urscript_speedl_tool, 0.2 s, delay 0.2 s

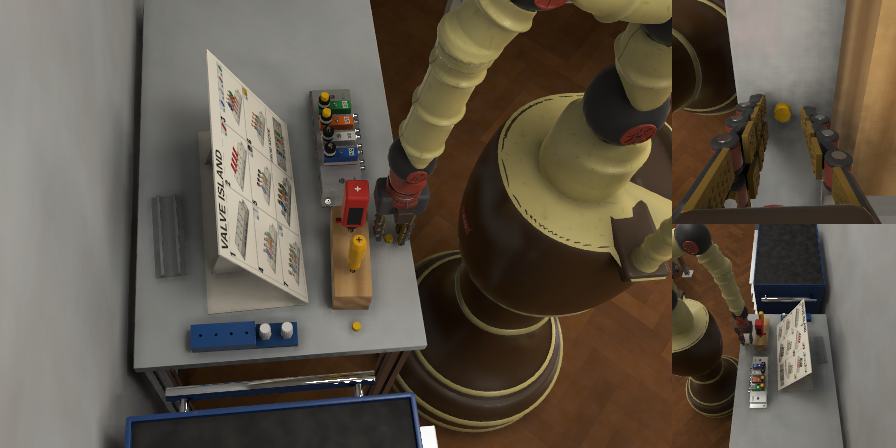R 195 1244 631, 0 100 0, -99 0 -11, 31. Base. Camera 1280, 6 89 46, 100 -7 0

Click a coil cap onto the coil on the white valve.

speedl(in_tool([0.002, -0.002, 0.012, 0.00, 0.00, 0.00]), a=5)
rq_move(195)
set_base([0.000, 0.000, 0.00])
